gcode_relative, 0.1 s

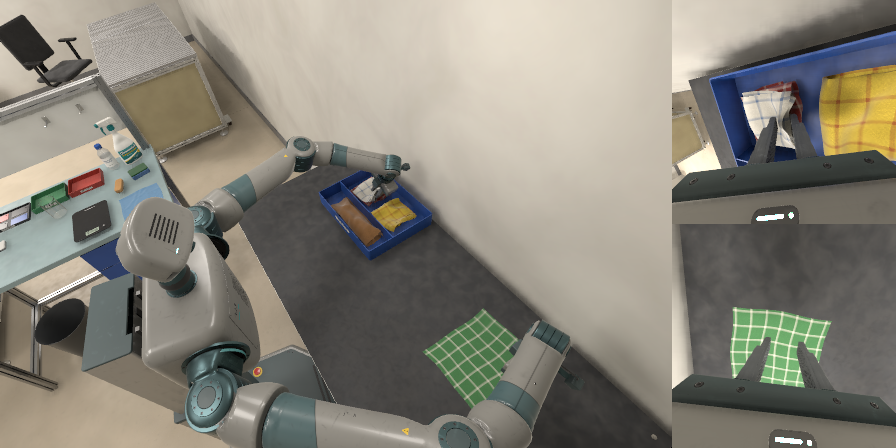R 734 -365 119, 0 0 -100, -98 -18 0, 49. L 721 497 49, -7 44 -89, 16 -88 -45, 25. Base. Camera 320 -497 1150, 12 63 -77, 93 -35 -13

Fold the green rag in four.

T2 G91 G1 X0.5 Y-3.7 Z0.0 A-1.5 B-0.4 C0.0 S25.3
